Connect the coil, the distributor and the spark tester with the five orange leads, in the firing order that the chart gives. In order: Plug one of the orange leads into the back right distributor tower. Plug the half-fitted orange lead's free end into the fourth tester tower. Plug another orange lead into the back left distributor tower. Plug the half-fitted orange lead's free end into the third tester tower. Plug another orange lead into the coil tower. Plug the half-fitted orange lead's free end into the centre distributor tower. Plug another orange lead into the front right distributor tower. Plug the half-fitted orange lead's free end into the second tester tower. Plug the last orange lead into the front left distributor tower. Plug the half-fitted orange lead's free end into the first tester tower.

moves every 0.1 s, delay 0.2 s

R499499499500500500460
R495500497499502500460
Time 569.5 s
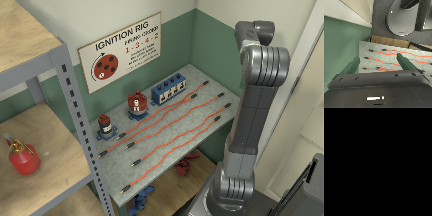C548 R593708477500600500444500417110e567620393

R489501495498504500460
R479502491497508500500
R469502488495512501460
R462503486493515501461
R459504484492516501500
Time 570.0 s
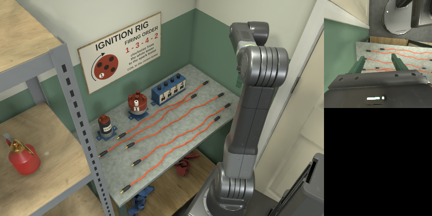C548 R584709473499600495434496425062e565619391

R458504483492516501500
R457503483492517501500
R456503483492517501500
R456504483492517501500
R457504484492517502500
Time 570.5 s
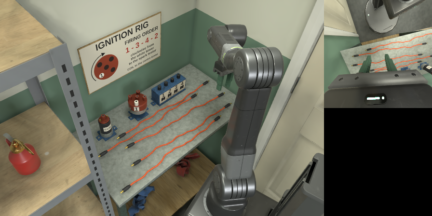C548 R561711465494598481414485451040e561619390

R456504484492517502500
R456503484492517501500
R456503484492517501500
R456503484492517502500
R456504484492517502500
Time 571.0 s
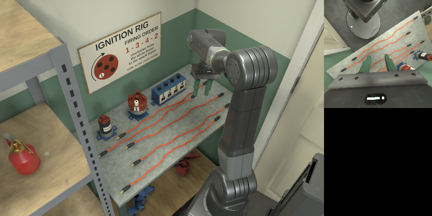C548 R537713456485594470404479484040e557619390

R456504485492517502500
R456503485492517502500
R456503485492517502500
R456503485492517501500
R456503486492517501500
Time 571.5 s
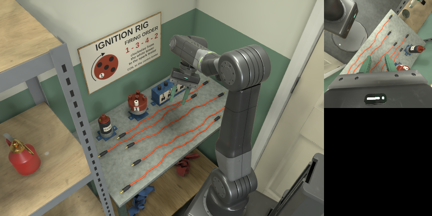C548 R513716448472588463404477519040e552620391

R455503486492517502500
R455503486492518502500
R456503486492518502500
R456502486493517502500
R456503487493517501500
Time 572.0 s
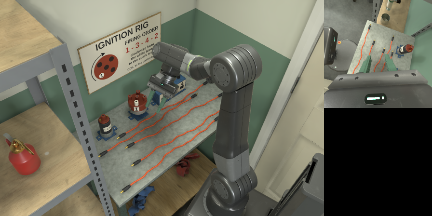C548 R490717441459583461415481549040e548620391

R456503487492517501500
R456503487492517502500
R457503487493518502500
R457503487493518502500
R459502488493517502500
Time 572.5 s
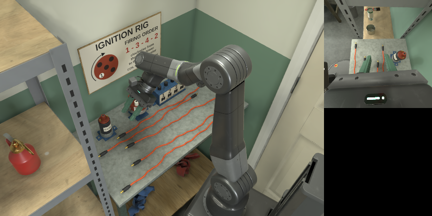C548 R463720433445576465438491578040e541621391

R462502489493515501500
R469502492495512501500
R479501495497509501500
R489500497498505501500
hold
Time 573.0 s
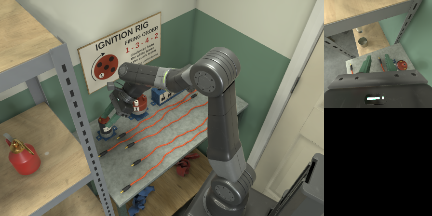C548 R445721428436572472460500591040e535623390

R500499500
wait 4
R502499499
hold
hold
hold
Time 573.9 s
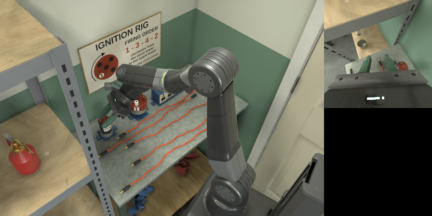C548 R444721428435571472461500592040e535623390

R501501500
R501506500e500506500
R500512499e501513499
R500517499e501519499
R501521499e500521500
